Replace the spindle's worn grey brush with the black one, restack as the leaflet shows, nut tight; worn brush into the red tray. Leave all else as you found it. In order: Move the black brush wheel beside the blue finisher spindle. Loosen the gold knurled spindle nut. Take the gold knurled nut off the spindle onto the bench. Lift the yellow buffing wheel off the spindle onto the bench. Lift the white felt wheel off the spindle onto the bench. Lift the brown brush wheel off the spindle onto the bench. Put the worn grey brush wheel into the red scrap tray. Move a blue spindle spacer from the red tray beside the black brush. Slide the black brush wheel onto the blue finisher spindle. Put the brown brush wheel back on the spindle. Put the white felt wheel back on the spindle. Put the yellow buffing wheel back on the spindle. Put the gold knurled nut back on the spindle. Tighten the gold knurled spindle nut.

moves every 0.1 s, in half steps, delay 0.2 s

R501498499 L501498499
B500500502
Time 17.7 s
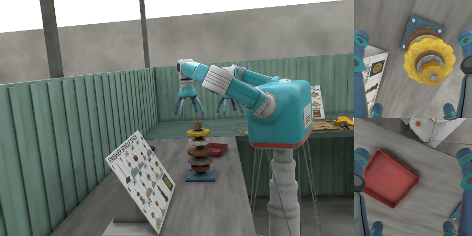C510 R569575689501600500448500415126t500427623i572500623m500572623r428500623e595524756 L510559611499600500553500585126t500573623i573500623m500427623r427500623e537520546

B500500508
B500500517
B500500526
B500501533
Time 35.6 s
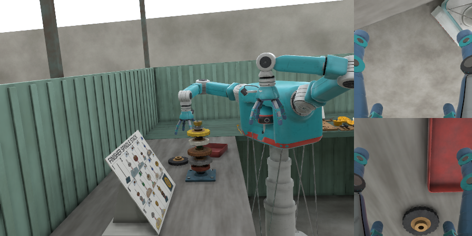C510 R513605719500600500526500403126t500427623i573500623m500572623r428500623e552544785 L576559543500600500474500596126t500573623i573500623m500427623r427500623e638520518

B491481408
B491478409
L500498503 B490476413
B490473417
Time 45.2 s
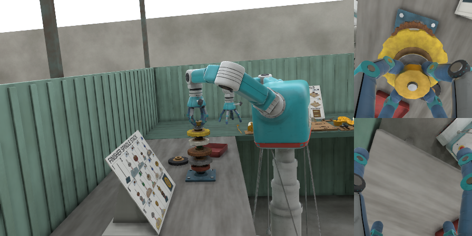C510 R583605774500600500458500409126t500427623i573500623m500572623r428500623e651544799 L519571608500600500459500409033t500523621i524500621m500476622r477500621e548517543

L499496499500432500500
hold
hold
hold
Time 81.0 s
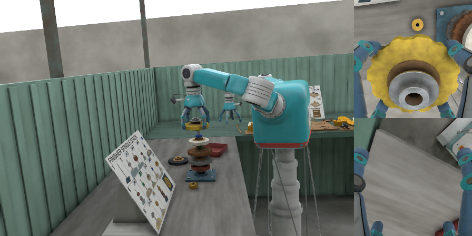C510 R583605774500600500458500409126t500427623i573500623m500572623r428500623e651544799 L515569564500600501446500584100t500558624i557500623m500444623r444500623e573533523

L499596459500490500500e526510492
L500598466500490500500e517506494
L502600473499492501500e504502499
L500600480500494503500e496498501
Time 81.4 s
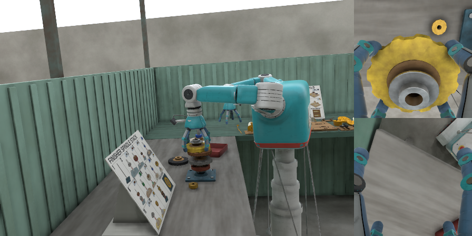C510 R583605774500600500458500409126t500427623i573500623m500572623r428500623e651544799 L514590554501600500440500580100t500558624i557500623m500444623r444500623e578536521

L501600487501494501500e484496504
L503596492500494500500t500471498i451501489m501548489r548501490e470490510
L503584494500494500500e460486514
L503570497e459486515
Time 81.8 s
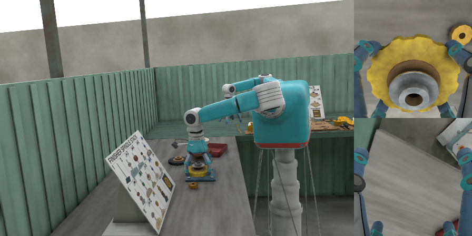C510 R583605774500600500458500409126t500427623i573500623m500572623r428500623e651544799 L514613550500600500436500577100t500558624i557500623m500444623r444500623e574535522

L503558500
L503550500
L501536499
L501524499
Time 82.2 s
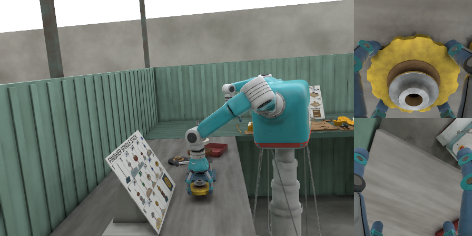C510 R583605774500600500458500409126t500427623i573500623m500572623r428500623e651544799 L514629550501600500434500575100t500558624i557500623m500444623r444500623e566533525

L501510501i451501489m501548489r548501490
Li451501489m501548489r548501490
Li451501489m501548489r548501490
Li451501489m501548489r548501490
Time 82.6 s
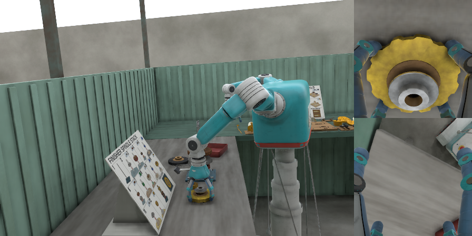C510 R583605774500600500458500409126t500427623i573500623m500572623r428500623e651544799 L514633550500600500434500575100t500558624i557500623m500444623r444500623e563533526

L503502500t500475499i455501492m501541493r543501493
Lt500481500i467501498m501536496r531501499
Lt500492502i494501503m501520503r505501503
Lt500506502i518500498m500498504r481500498
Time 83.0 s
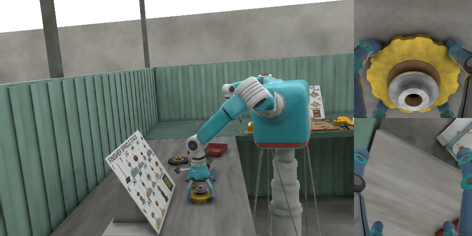C510 R583605774500600500458500409126t500427623i573500623m500572623r428500623e651544799 L514633550500600500434500575100t500558624i557500623m500444623r444500623e564533526

Lt500513499i532500490m500489501r462500486
Lt500510499i531500489m500484498
L500498500t500507498i524500487r481500490
Lt500505499r492500493
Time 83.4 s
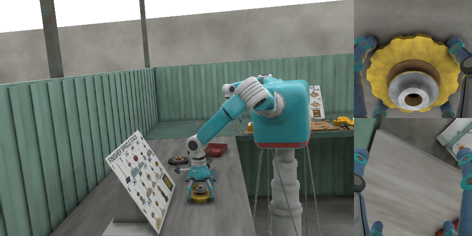C510 R583605774500600500458500409126t500427623i573500623m500572623r428500623e651544799 L514634550500600500434500575115t500567625i578500620m500439626r419500619e563533526

Li507500494r496500496
L500492500t500497500m500504500
L500470500t500488500m500512500
L500440500m500512500
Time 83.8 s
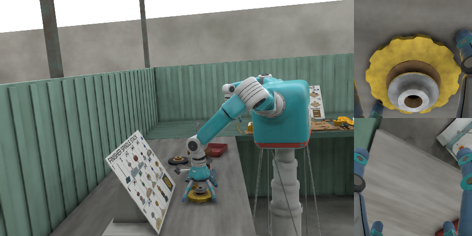C510 R583605774500600500458500409126t500427623i573500623m500572623r428500623e651544799 L514633550500600500434500575126t500573623i595500610m500428623r406500610e563533526

L499404501499502501500t500490499m500511499
L499376504496504501500t500493499m500509499
L500364511493508501500t500494500m500504500
L501362521492510500500t500497500
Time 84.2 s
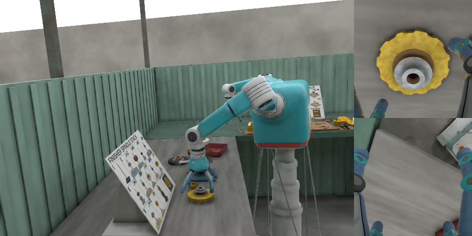C510 R583605774500600500458500409126t500427623i573500623m500572623r428500623e651544799 L514618550499600499435500576104t500559623i596500608m500442623r404500608e574532523

L501364533490512501500t500497501i498500502m500514500r501500501
L503368545490512501500t500502500i501500500m500502500r499500500
L502374562489514503500t500499500m500503500
L504384578487516501500t500498500m500495500
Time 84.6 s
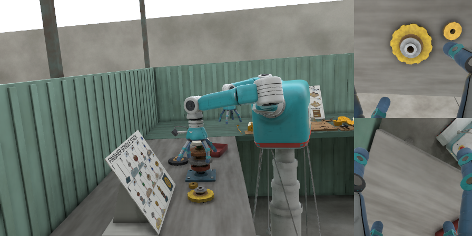C510 R583605774500600500458500409126t500427623i573500623m500572623r428500623e651544799 L514588555497600493441504581091t500555624i596500609m500450623r404500609e577531522

L506400595486516503500
L508416610486516506500t500499500
L511434622486518506500
L512452629487518504500
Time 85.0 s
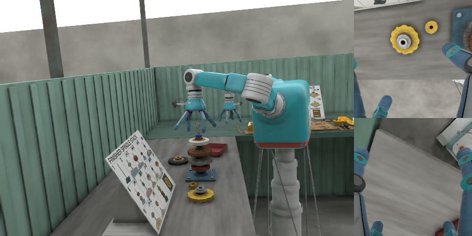C510 R583605774500600500458500409126t500427623i573500623m500572623r428500623e651544799 L515565573493598483450511586092t500553624i595500609m500448623r403500608e561526529

L510472630489516506500e408460591
L511488625490514507500e422460597
L511508593493510504500
L507532558496506501500
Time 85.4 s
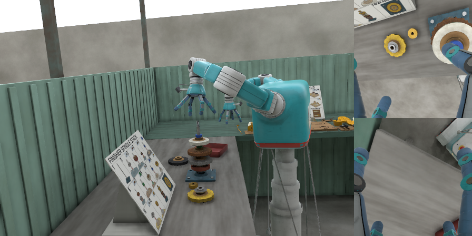C510 R583605774500600500458500409126t500427623i573500623m500572623r428500623e651544799 L517556600486596475461518590093t500553624i595500609m500447623r403500608e541518549

L503564525
L504590507
L504586499
L503564497
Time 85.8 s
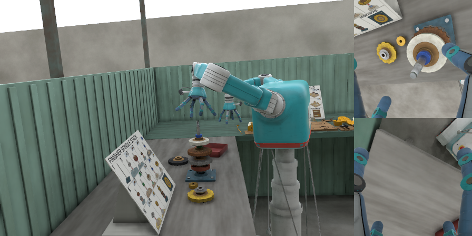C510 R583605774500600500458500409126t500427623i573500623m500572623r428500623e651544799 L518566612483595472464521591093t500554624i595500609m500447623r403500608e534521555

L501532499
hold
hold
hold
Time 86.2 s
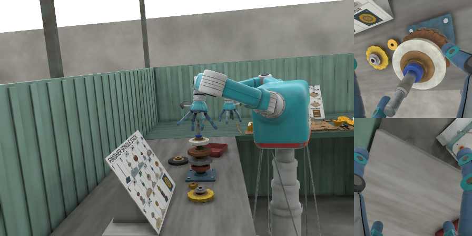C510 R583605774500600500458500409126t500427623i573500623m500572623r428500623e651544799 L518578612483595472464520591093t500554624i595500609m500447623r403500608e533524555

L501520499t500491500i501500499m500508500
L501542499t500488500m500512500e494510503
L501550499m500512500
L501544499t500494500m500512500
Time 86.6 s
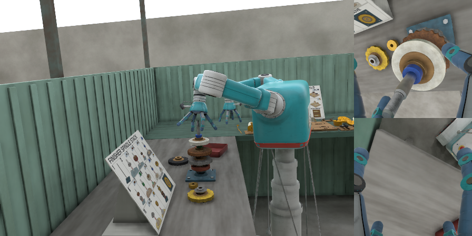C510 R583605774500600500458500409126t500427623i573500623m500572623r428500623e651544799 L518581612484595472464520591086t500549624i595500610m500450623r403500608e532525555

L501528499t500497500m500512500
L501512499t500491500m500505500
L503504500t500493500m500505500
Lt500500499
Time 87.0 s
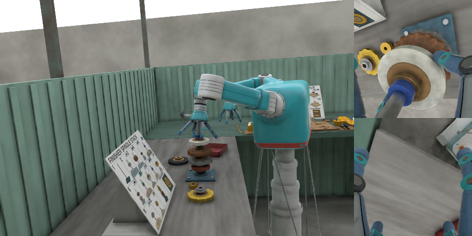C510 R583605774500600500458500409126t500427623i573500623m500572623r428500623e651544799 L517589612483595472464520591066t500541624i595500610m500462623r403500608e531527556

Lt500498499m500502500
Lt500486496i500500499m500519495r502500502
Lt500474492i498500502m500533487r505500504
Lt500467486i495500504m500543478r505500504
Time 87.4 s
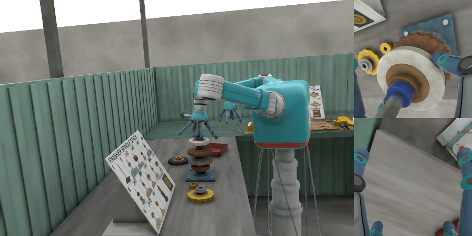C510 R583605774500600500458500409126t500427623i573500623m500572623r428500623e651544799 L517589612483594472464521591065t500540623i595500610m500461623r403500608e531527556

Lt500468487i495500504m500542480r505500504
Lt500469487i495500504r505500504
Li495500504r505500504
Lr506500504
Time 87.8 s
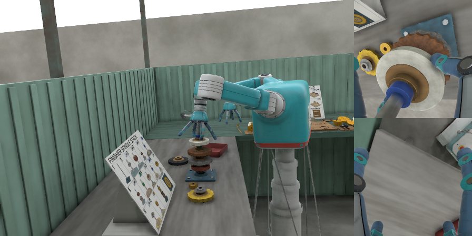C510 R583605774500600500458500409126t500427623i573500623m500572623r428500623e651544799 L517590612483595472464521591060t500537623i590500614m500463622r409500613e531527556

Lr506500504
Lr506500504
L503498497r506500503
L501486499
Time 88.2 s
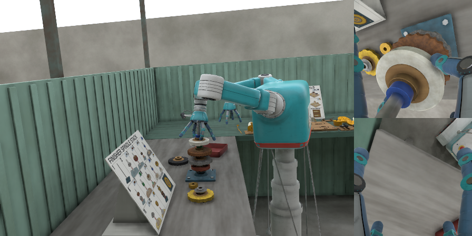C510 R583605774500600500458500409126t500427623i573500623m500572623r428500623e651544799 L517590612483595472464521591060t500537623i586500617m500463622r415500617e531527556

L501470499
L501448499r504500502
L501432499
L500416500
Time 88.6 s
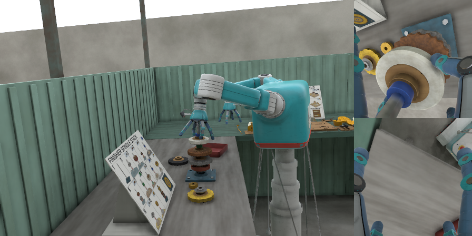C510 R583605774500600500458500409126t500427623i573500623m500572623r428500623e651544799 L517586612483595472464520591060t500537623i585500617m500463622r421500620e532525555

L500408500
L497408500e514468503
L496416501
L491434503
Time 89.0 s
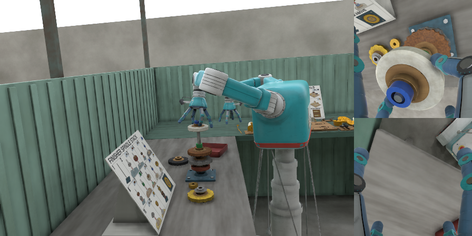C510 R583605774500600500458500409126t500427623i573500623m500572623r428500623e651544799 L517568612483595473464520591060t500537623i585500617m500463622r424500622e535519555

L483450503499498501500
L469464503499494501500e498484516
L455476505500492500500e498480518
L442490507500490500500e496482524
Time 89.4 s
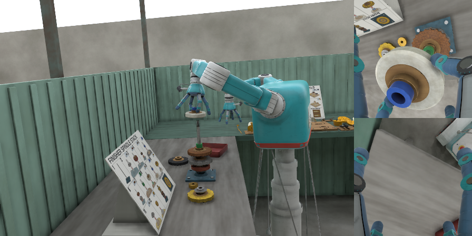C510 R583605774500600500458500409126t500427623i573500623m500572623r428500623e651544799 L514555612484595472463520591060t500537623i585500617m500463622r424500622e536516558

L432504508500490503500e490490527
L431520509500488503500
L435534508499488501500
L442548507500488500500
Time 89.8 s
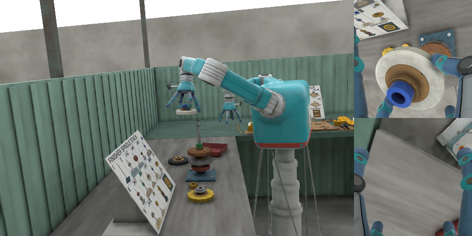C510 R583605774500600500458500409126t500427623i573500623m500572623r428500623e651544799 L501554614486595471456520588060t500537623i585500617m500463622r424500622e533514563

L452556505501490501500
L462560504500490503500
L470560501499492501500
L477560503500492500500
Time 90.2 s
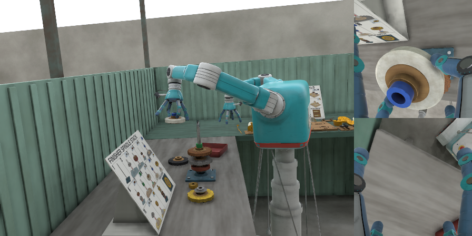C510 R583605774500600500458500409126t500427623i573500623m500572623r428500623e651544799 L489566615488595470449520583060t500537623i585500617m500463622r424500622e528519568

L482560501501492501500
L487560501501494501500e489520508
L490560501500496500500e489520511
L490560501500496500500e487526510
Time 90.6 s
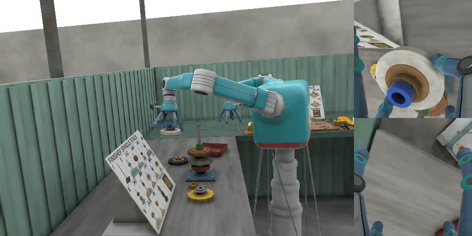C510 R583605774500600500458500409126t500427623i573500623m500572623r428500623e651544799 L483580616490595469444520580060t500537623i585500617m500463622r424500622e525524571

L492560500500494500500e487528510
L494560500500494500500e487534507
L497560500501496501500
L497560500501496501500
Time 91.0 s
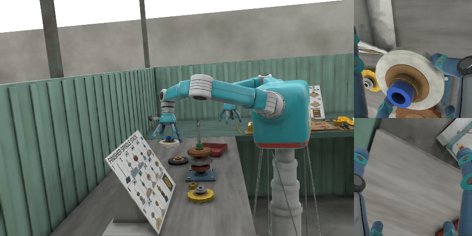C510 R583605774500600500458500409126t500427623i573500623m500572623r428500623e651544799 L481594616492595468440521578060t500537623i585500617m500463622r424500622e522531573

L499558499500496500500
L499558499500496500500
L500554500500496500500
L500542500500496500500
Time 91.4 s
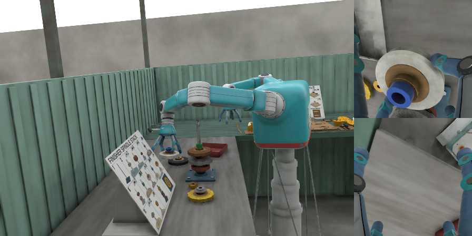C510 R583605774500600500458500409126t500427623i573500623m500572623r428500623e651544799 L480607616492595469438520576060t500537623i585500617m500463622r424500622e520537574

L500528500
L503514500
L503502500
hold
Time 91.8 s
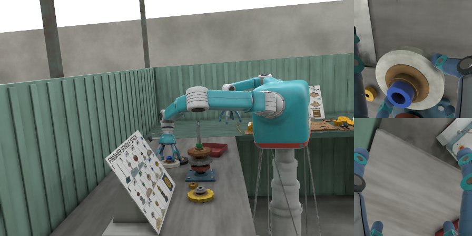C510 R583605774500600500458500409126t500427623i573500623m500572623r428500623e651544799 L480616616493595468436520574060t500537623i585500617m500463622r424500622e519541576

hold
hold
L501508499
L501520499501498499500
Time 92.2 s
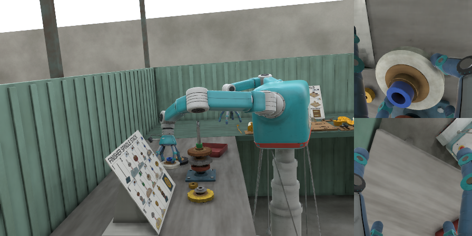C510 R583605774500600500458500409126t500427623i573500623m500572623r428500623e651544799 L480617617493595468436520574060t500537623i585500617m500463622r424500622e519541576

L500532497503498497500
L500540497504498496500
L501542499506498494500
L501540499506498494500
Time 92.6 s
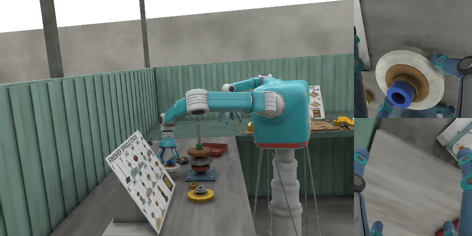C510 R583605774500600500458500409126t500427623i573500623m500572623r428500623e651544799 L479622616495595470436520574060t500537623i585500617m500463622r424500622e518545576

L500530497
L500520500501500499500
L500510500
L501510499
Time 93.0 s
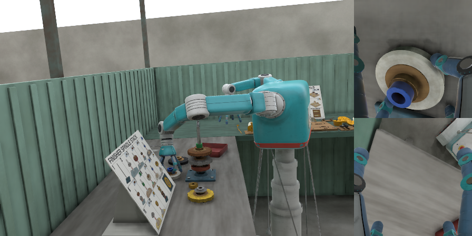C510 R583605774500600500458500409126t500427623i573500623m500572623r428500623e651544799 L479630616498596472436520574060t500537623i585500617m500463622r424500622e517549577

hold
hold
Lt500484496m500523494
L501508499t500500501m500501500
L501506499t500502500m500499500
